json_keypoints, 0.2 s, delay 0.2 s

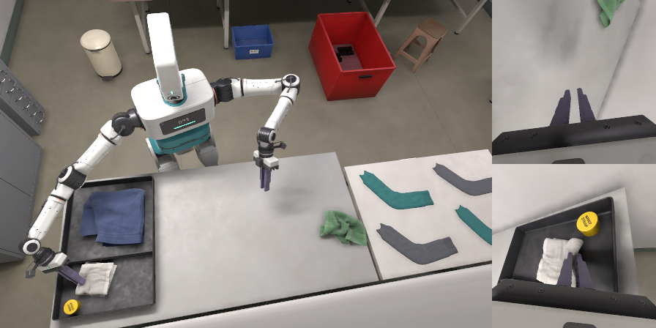R 525 -655 33, 62 29 -73, -29 -78 -55, 8. L 518 232 181, 54 -20 -82, 84 14 52, 18. Base. Camera 906 -150 1429, -38 25 -89, 44 89 7
{"right": {"points": [450.7, -689.9, 121.1, 529.0, -644.1, 41.3, 520.9, -666.3, 25.6]}, "left": {"points": [453.6, 256.1, 279.0, 534.0, 234.5, 190.5, 502.1, 229.2, 170.9]}, "base": [0.0, 0.0, 0.000]}

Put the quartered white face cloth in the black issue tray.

{"right": {"points": [450.4, -690.1, 122.6, 530.8, -640.2, 46.0, 518.7, -672.7, 23.4]}, "left": {"points": [453.7, 256.0, 279.0, 534.0, 234.4, 190.4, 502.1, 229.1, 170.9]}}
